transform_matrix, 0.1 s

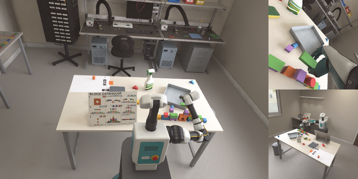R 500 -449 166, -2 -16 -99, 100 -8 -1, 31, tips 15 23 124, 23 71 125, 6 68 126, -10 43 56, -22 42 51. Base. Camera -618 226 1256, 76 -12 -63, -7 -99 10
matrix: 0.077 0.997 -0.022 0.500 0.984 -0.079 -0.161 -0.449 -0.162 -0.009 -0.987 0.166; gripper: 0.031; thumb: 0.015 0.023 0.124; index: 0.023 0.071 0.125; middle: 0.006 0.068 0.126; ring: -0.010 0.043 0.056; little: -0.022 0.042 0.051
base: 0.000 0.000 0.000

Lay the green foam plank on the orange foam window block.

matrix: 0.086 0.996 -0.029 0.472 0.983 -0.089 -0.161 -0.399 -0.163 -0.015 -0.987 0.159; gripper: 0.017; thumb: 0.015 0.034 0.122; index: 0.023 0.070 0.125; middle: 0.006 0.059 0.123; ring: -0.010 0.043 0.057; little: -0.021 0.042 0.051
